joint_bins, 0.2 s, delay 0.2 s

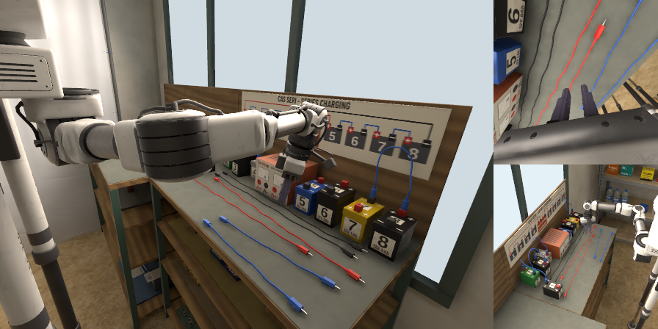R joints 78 98 -89 92 109 -95 65, 678 -250 118, -13 16 -98, -77 -64 0, 21. Torso joints 657. Base. Camera 236 -636 410, 59 74 -33, 79 -61 4

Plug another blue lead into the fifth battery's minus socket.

137 120 127 137 141 130 146 48 128 128 128 128
